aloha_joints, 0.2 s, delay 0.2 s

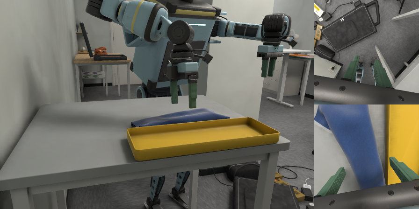R joints 131 57 -125 95 -87 66 137, 536 -391 73, 14 -4 -99, 97 -20 14, 102. L joints 103 26 -78 93 82 -98 62, 515 105 116, 1 0 -100, -6 -100 0, 34. Torso joints 446. Base. Camera 1080 -877 275, -78 56 -28, 58 82 1
[1.804, 0.452, -1.360, 1.624, 1.435, -1.717, 1.089, 0.31, 2.293, 0.999, -2.175, 1.658, -1.525, 1.152, 2.396, 0.93, 0.446, 0.000, 0.000, 0.000]

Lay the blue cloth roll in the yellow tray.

[1.803, 0.451, -1.360, 1.623, 1.434, -1.716, 1.089, 0.31, 2.246, 1.086, -2.135, 1.767, -1.705, 1.074, 2.394, 0.93, 0.446, 0.000, 0.000, 0.000]
